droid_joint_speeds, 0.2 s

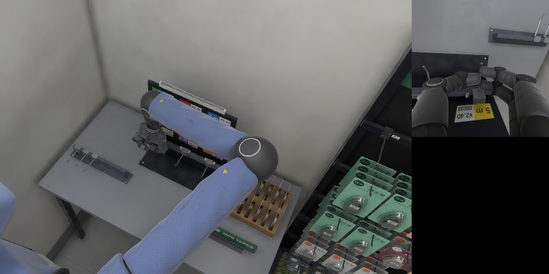R joints 108 24 -115 107 -59 9 82, 744 4 188, 6 16 -99, -2 99 15, 0, tips 0 -11 159, 15 8 160, -15 7 161. Torso joints 631. Base. Camera 31 -493 1533, 53 20 -82, 45 -89 8

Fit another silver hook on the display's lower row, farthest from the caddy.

[-0.03, 0.01, -0.03, -0.12, 0.00, 0.00, -0.13, 1.00, 0.000, 0.000, -0.005, 0.000, 0.000, 0.000, 0.000, 0.000, 0.000, -0.001, 0.000, 0.000, 0.00]
